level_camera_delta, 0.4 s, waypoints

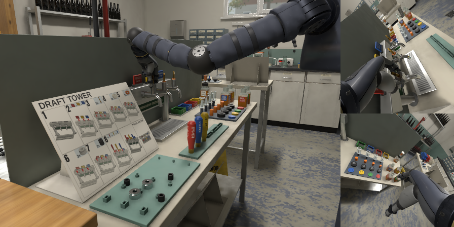R 630 7 1471, 0 100 0, -65 0 76, 96, tips 15 -12 123, 21 106 124, 4 106 125, -13 107 122, -28 104 102. L -81 168 1120, -1 100 1, -34 1 -94, 22, tips 22 -29 124, 23 -69 126, 5 -64 124, -10 -41 57, -21 -40 52. Base. Camera 1233, 0 26 97, 100 0 0

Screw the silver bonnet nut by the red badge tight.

R502500500500500500500 L503499500499532500484t494468486i498521493m501513494r500498498l500500500 B500500500
